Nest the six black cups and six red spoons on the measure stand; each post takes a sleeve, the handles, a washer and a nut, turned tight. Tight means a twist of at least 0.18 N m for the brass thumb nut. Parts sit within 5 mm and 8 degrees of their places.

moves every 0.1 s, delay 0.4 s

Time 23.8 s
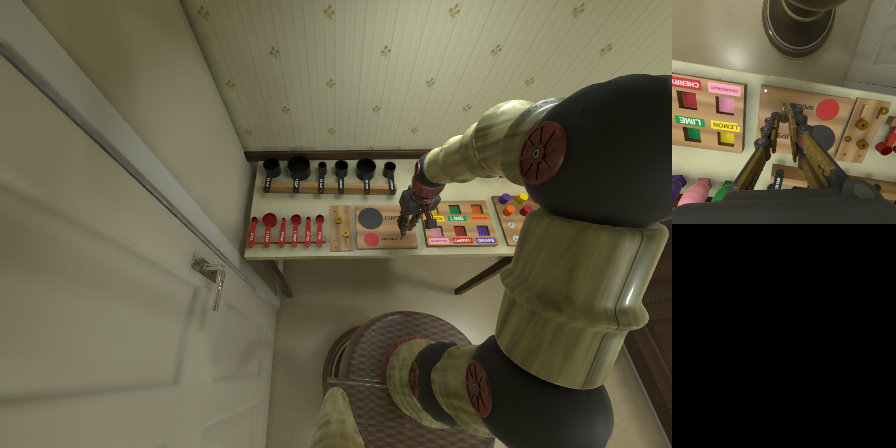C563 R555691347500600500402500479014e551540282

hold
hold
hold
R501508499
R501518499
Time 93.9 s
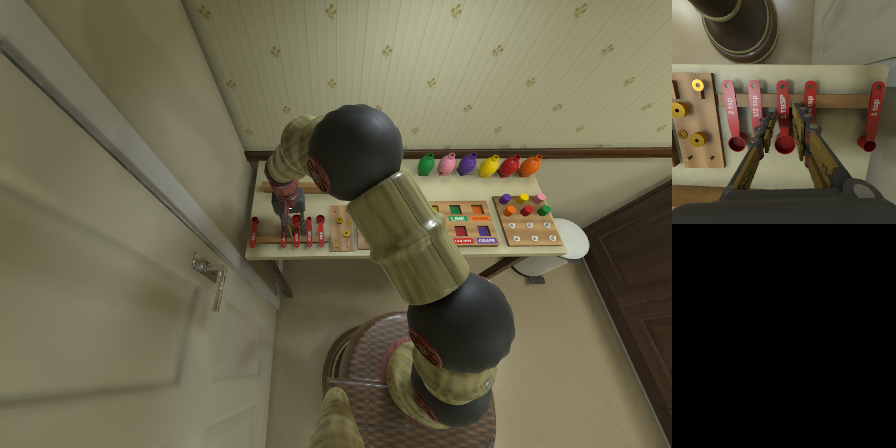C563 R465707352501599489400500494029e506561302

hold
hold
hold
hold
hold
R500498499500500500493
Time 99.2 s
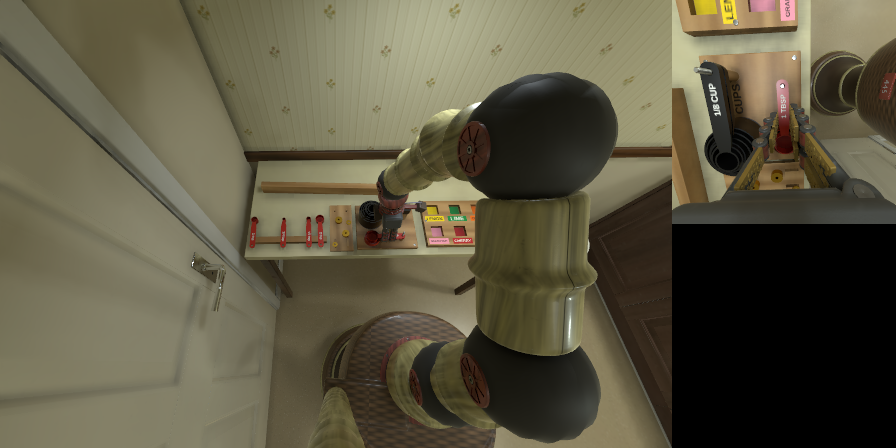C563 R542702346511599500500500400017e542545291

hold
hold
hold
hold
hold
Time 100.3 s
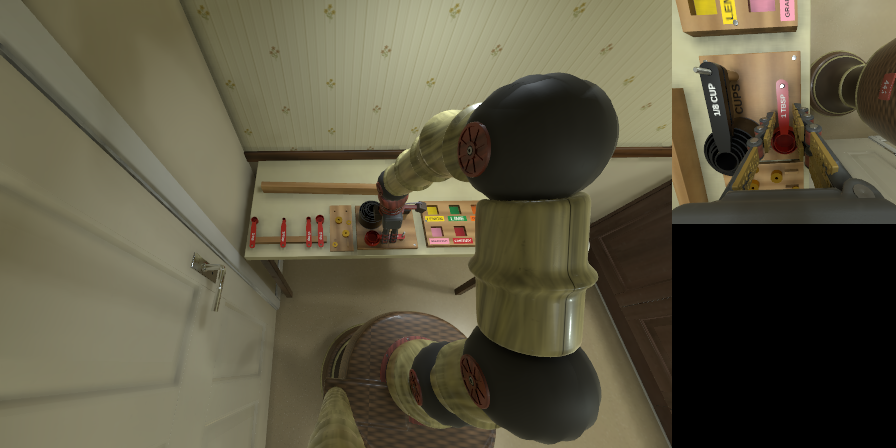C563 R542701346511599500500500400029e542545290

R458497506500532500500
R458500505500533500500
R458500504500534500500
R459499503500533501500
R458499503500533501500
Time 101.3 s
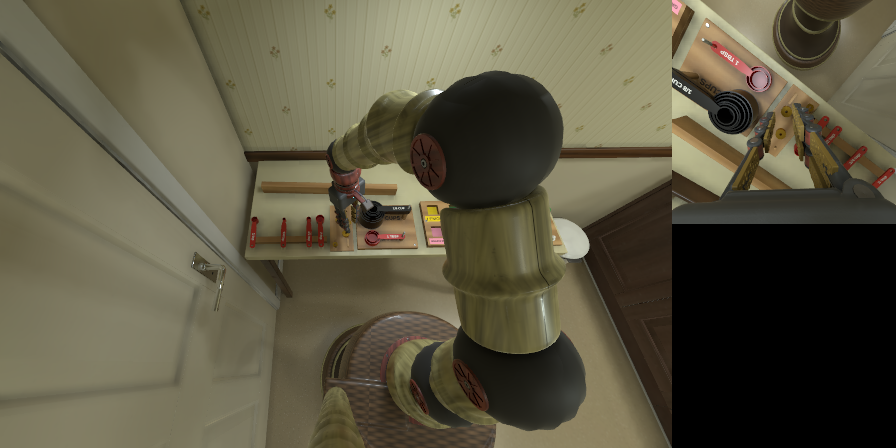C563 R510688350508599492424501435029e531543289

R478522501501518501500
R489524499500510501500
R497520499
R500514499
hold
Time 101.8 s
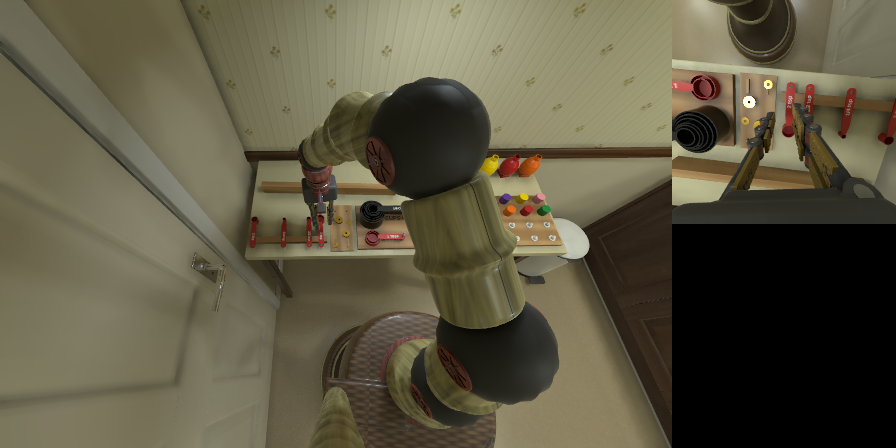C563 R488693353502599489401501489029e522548294

R501501498
hold
hold
hold
R501506499
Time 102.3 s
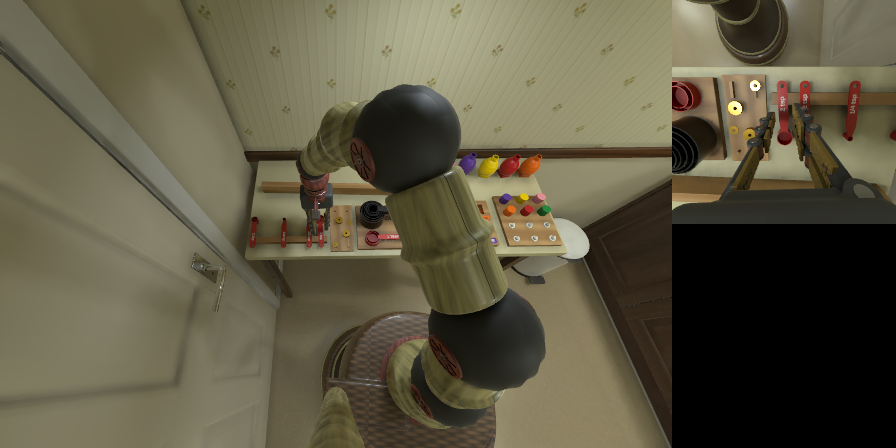C563 R486701353500599489400500495029e518554299

R501512499500499500500
R501514499500498500500
R501509500
R501504499
hold
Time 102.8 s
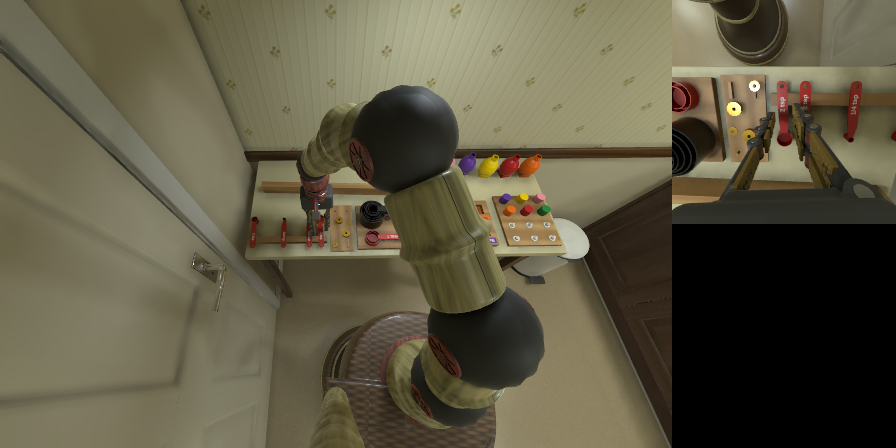C563 R486703353500599489400500494029e518554300

hold
R501498499500500500483
hold
hold
hold
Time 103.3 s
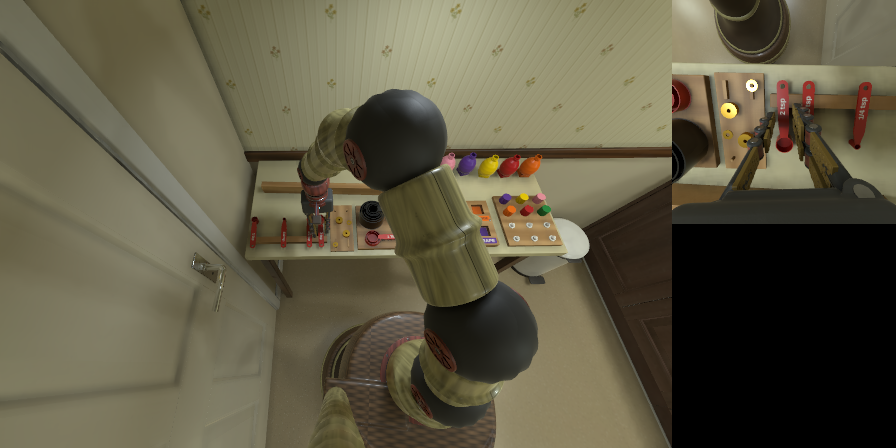C563 R486707353501599489400500493029e517557302

hold
hold
hold
hold
R501498499501500500493
R501498499501500500504
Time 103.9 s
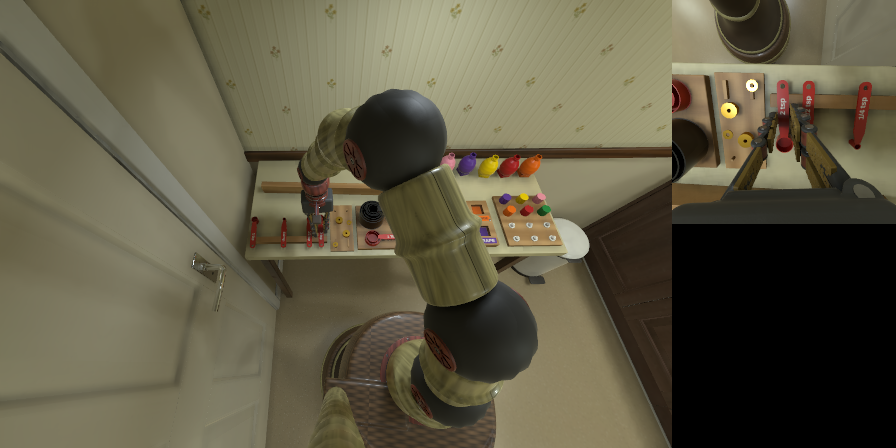C563 R486707353501599489400500493018e517557302

hold
hold
hold
hold
hold
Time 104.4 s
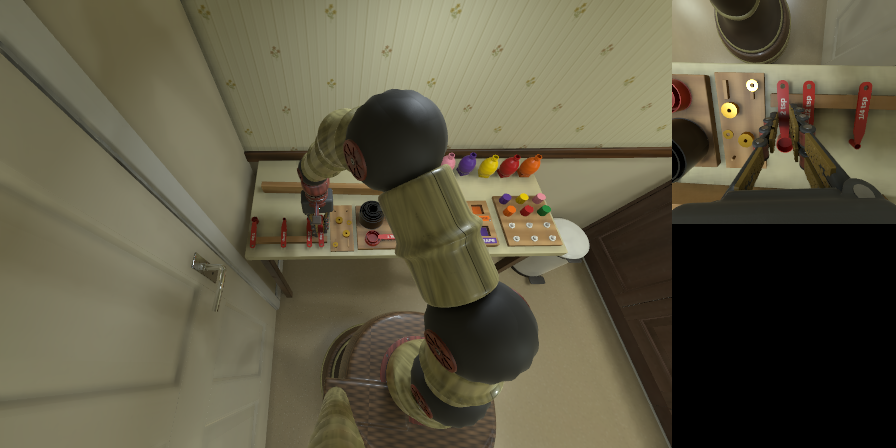C563 R486707353501599489400500493017e517557302

R501488499
R501476499500499500500
R504460498500497500500
R510453497499494500500
R524462496499483500500
R538479495499472500500
R546493493499466499500
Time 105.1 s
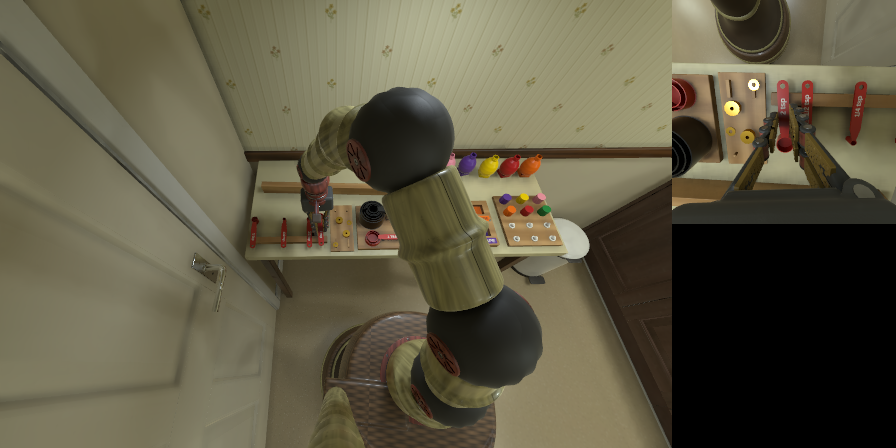C563 R486703353501599490400500492017e518554299

R548497493500465499500
R548499492500464499500
R548498493500464500500
R547498493500464499500
R547499493500465499500
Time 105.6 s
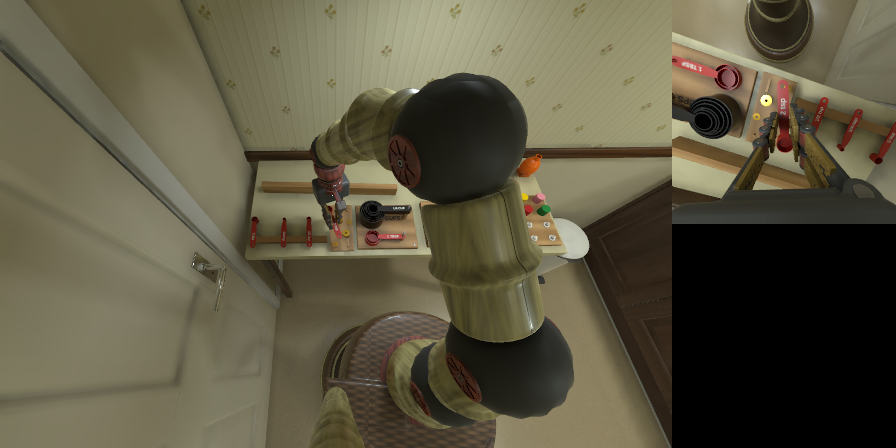C563 R497688352503599490407499464017e527545291

R547499492500465499500
R546499493500466499500
R539501494500470499500
R531504495500476499500
R520508496500485499500
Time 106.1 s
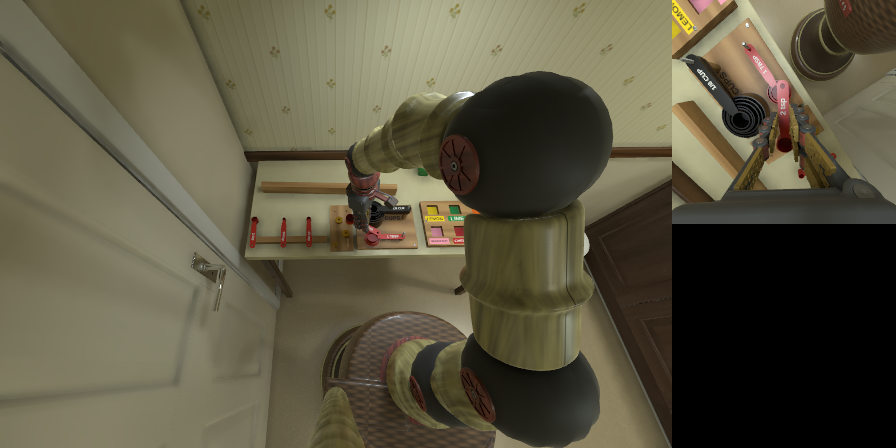C563 R521688349509599495448500415017e537541285

R510509498500493500500
R503506498
hold
hold
hold
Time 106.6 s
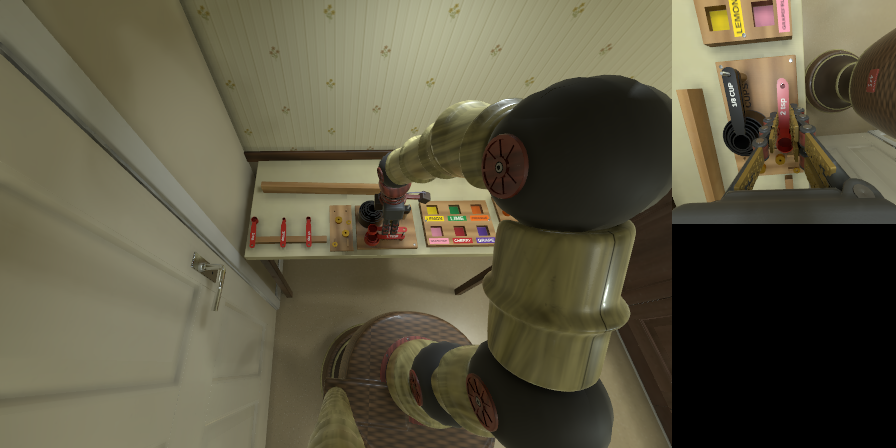C563 R541689346511599500497500400017e543539282

R502499499
hold
hold
hold
R500503499
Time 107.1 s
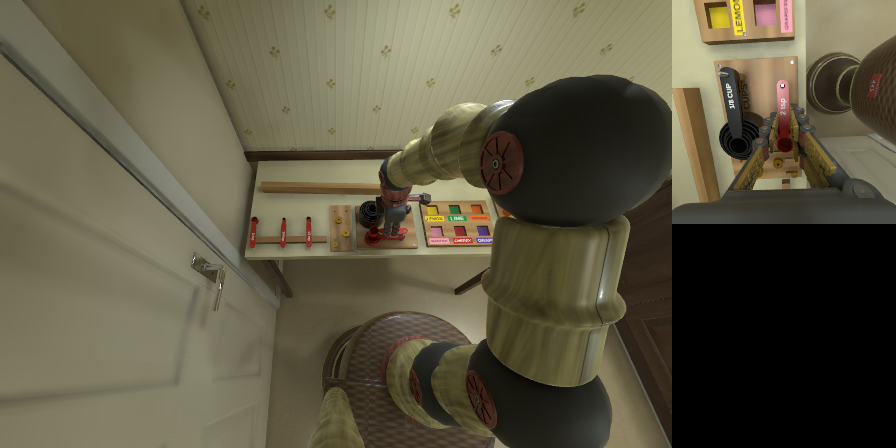C563 R542692346511599500500500400017e543540283

R500508499
R501511499
R501511499
R501509499
R501507499
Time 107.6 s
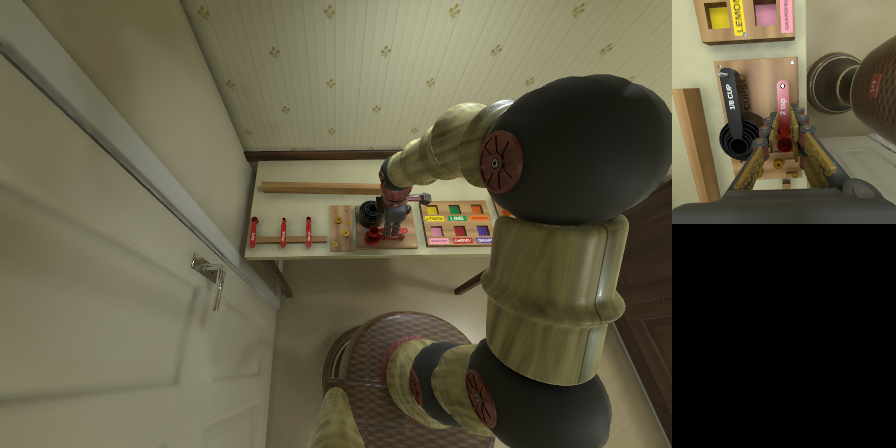C563 R542693346511599500500500400017e543540283

R501506499
R500507499
R500507499
R501505499
R501502499
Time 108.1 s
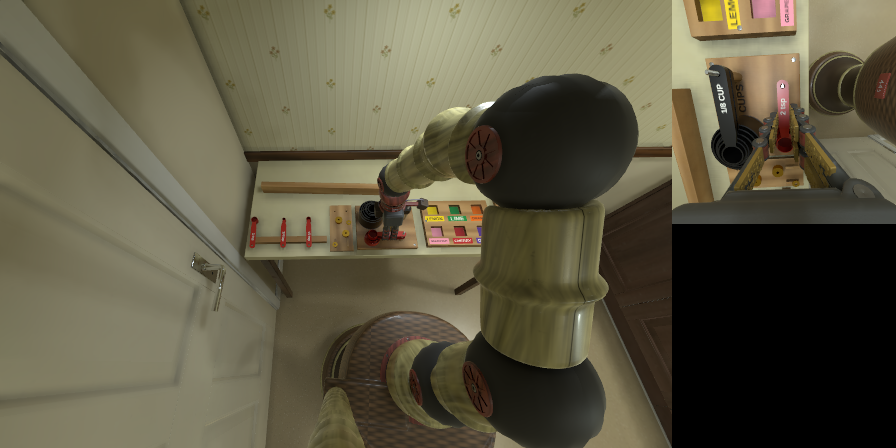C563 R542699346511599500500500400017e542543288

R501500498500500500511
hold
hold
hold
hold
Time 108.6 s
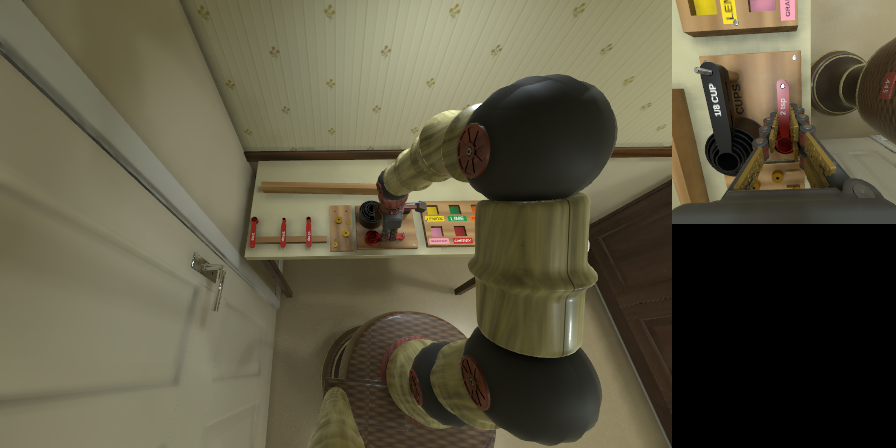C563 R542702346511599500500500400017e542545290

hold
hold
hold
R501489499
R499478500
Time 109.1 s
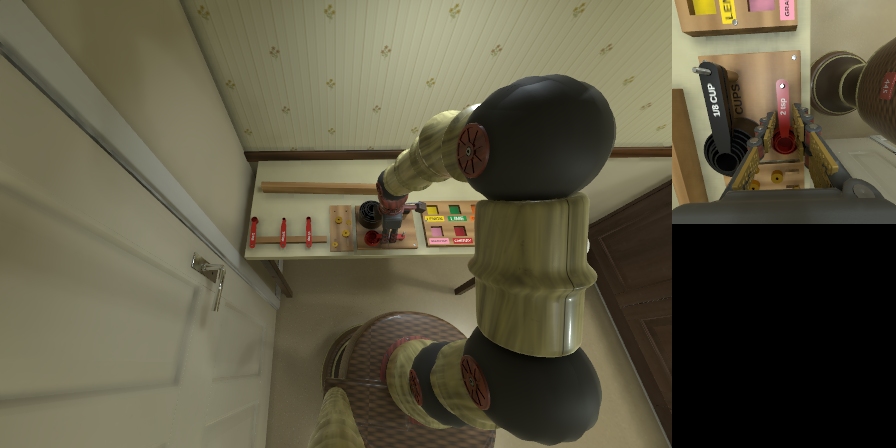C563 R542702346511599500500500400029e542545290

R491467500500503500500
R479464500500508500500
R460475502500516500500
R443490503500522500500
R434499504500525500500
R432499504500526500500
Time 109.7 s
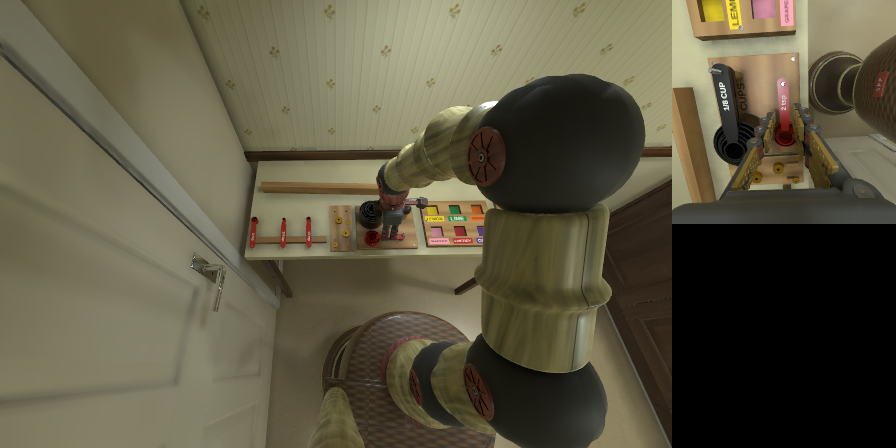C563 R540695346511599500498500400029e542541285

R433499502500526501500
R434499502500526501500
R434499502500526501500
R433500503500525501500
R432500503500525501500
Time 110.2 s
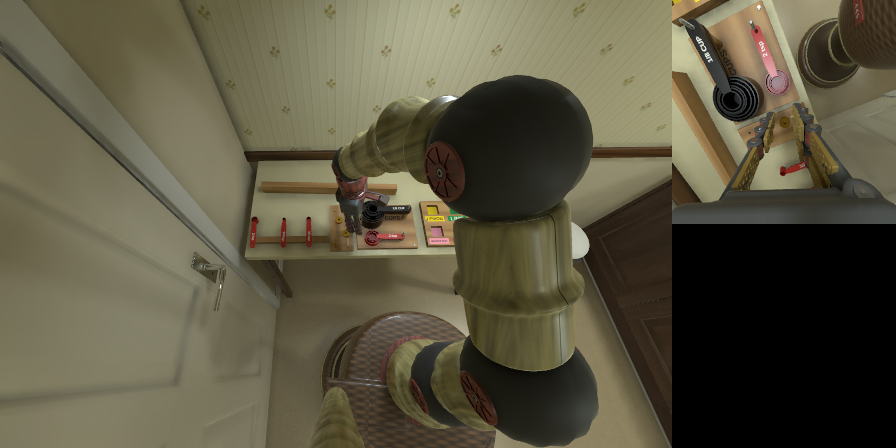C563 R516688348511599497466501406029e531542285

R432500502500526501500
R432499502501526501500
R433500502501526502500
R434499503501526502500
R437501503500525501500
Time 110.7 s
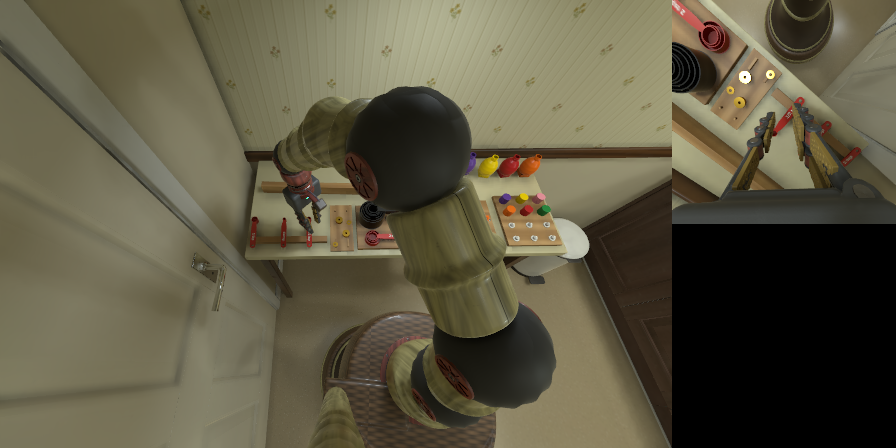C563 R477688350509599492425501434029e515549292

R444508502500522501500
R455516501501517501500
R472522500501511501500
R486524499500506502500
R497521499
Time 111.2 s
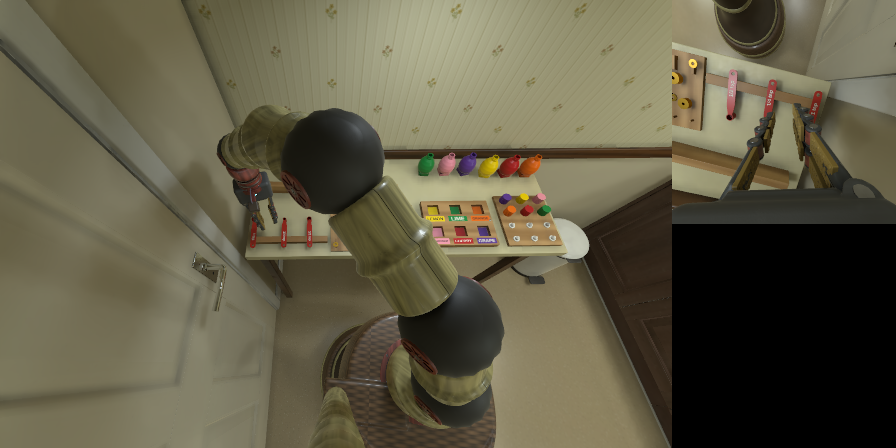C563 R442688352504599489403501475029e498559296

R500514499
R501506499
hold
hold
hold
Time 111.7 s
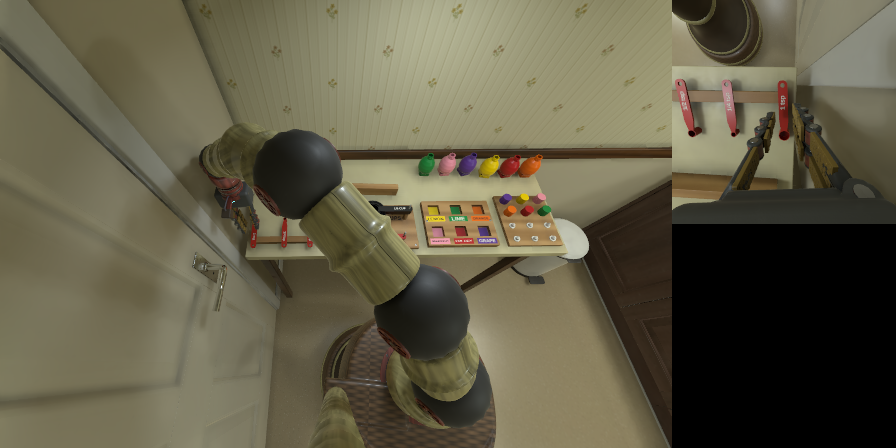C563 R429699352501599489400500493029e490569300

R501505499
R501512498
R501514498
R501510499
R501504499
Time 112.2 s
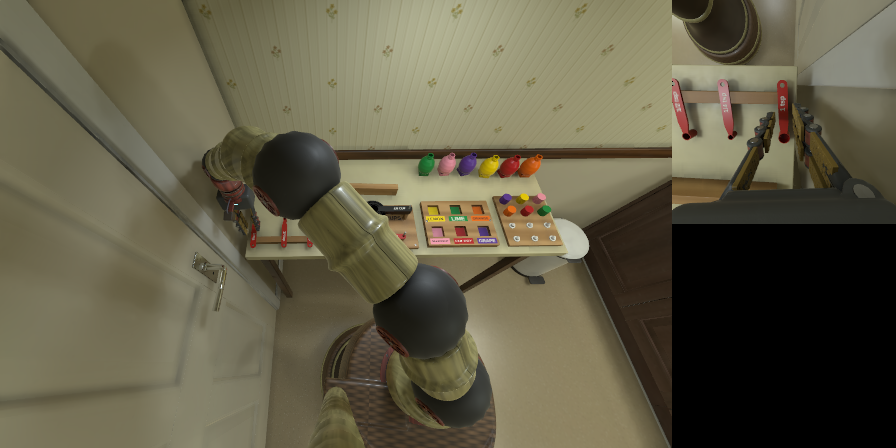C563 R429701352500599489400500493029e489570301

hold
hold
R501498498501500500483
hold
hold
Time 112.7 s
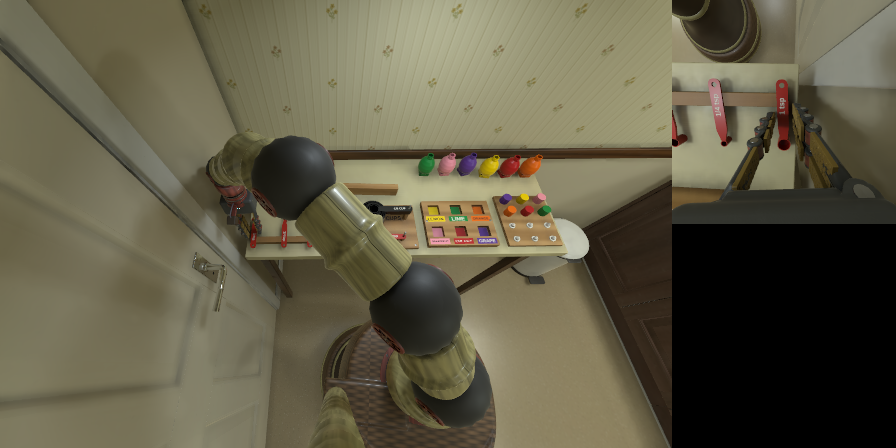C563 R429707352501599489400500493029e488573302

hold
hold
hold
hold
R501498499500500500493
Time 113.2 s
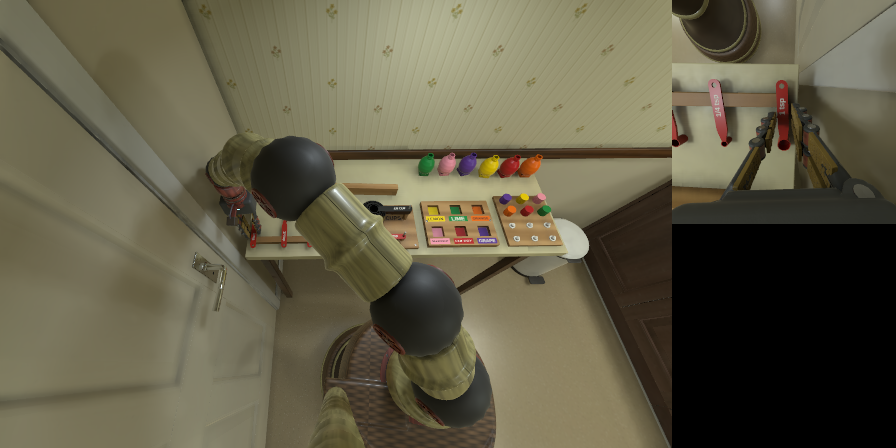C563 R429707352501599490400500493021e488573302

R501498499500500500504
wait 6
R501489499
R501477499
R503462499
R509455498500498500500
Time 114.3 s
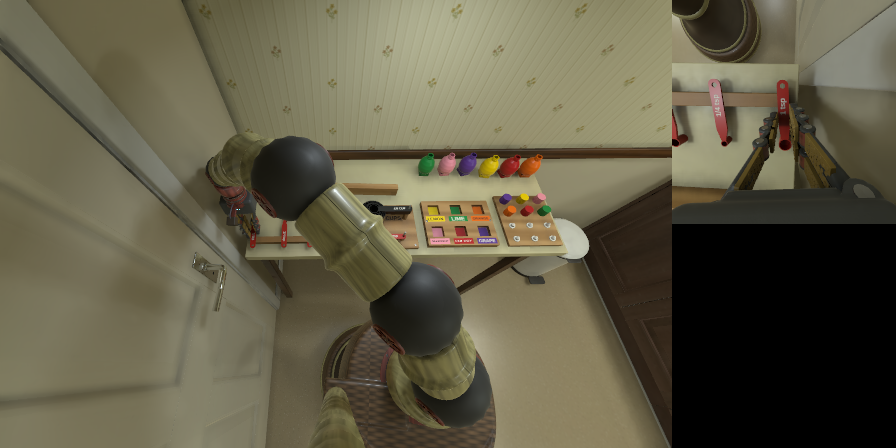C563 R429707352501599489400500493017e488573302

R529461498499490500500
R550475497499481499500
R564489496499476499500
R567495495500475499500
R568499494500475499500
